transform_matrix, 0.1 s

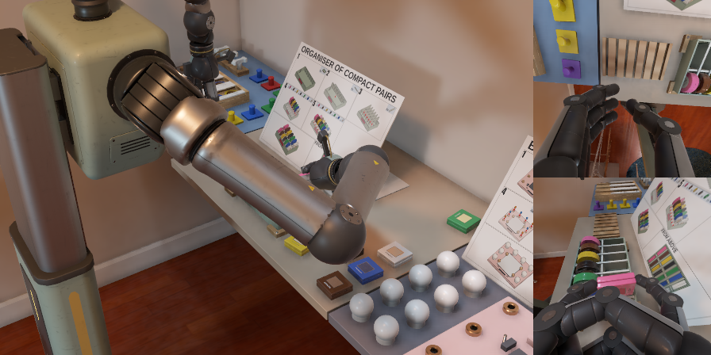R 489 -59 104, 8 84 -53, 100 -7 5, 51, tips 0 -43 139, 23 -44 48, 0 26 149, -23 -45 45. L 405 291 167, 0 0 -100, 1 -100 0, 10, tips 0 15 145, 23 -13 147, 0 -13 147, -23 -13 146. Base. Camera -323 -1212 1020, 43 72 -55, 85 -53 -3
right matrix: -0.004 0.997 0.082 0.489 0.531 -0.067 0.845 -0.059 0.848 0.047 -0.529 0.104; gripper: 0.051; thumb: 0.000 -0.043 0.139; index: 0.023 -0.044 0.048; middle: 0.000 0.026 0.149; ring: -0.023 -0.045 0.045
left matrix: 1.000 0.007 0.001 0.405 0.007 -1.000 0.000 0.291 0.001 0.000 -1.000 0.167; gripper: 0.010; thumb: 0.000 0.015 0.145; index: 0.023 -0.013 0.147; middle: 0.000 -0.013 0.147; ring: -0.023 -0.013 0.146
base: 0.000 0.000 0.000

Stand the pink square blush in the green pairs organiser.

right matrix: 0.001 0.996 0.089 0.489 0.525 -0.076 0.848 -0.015 0.851 0.046 -0.523 0.104; gripper: 0.036; thumb: 0.000 -0.036 0.138; index: 0.023 -0.043 0.048; middle: 0.000 0.013 0.146; ring: -0.023 -0.044 0.044
left matrix: 1.000 0.007 0.001 0.405 0.007 -1.000 -0.001 0.292 0.001 0.001 -1.000 0.167; thumb: 0.000 0.014 0.145; ring: -0.023 -0.012 0.146
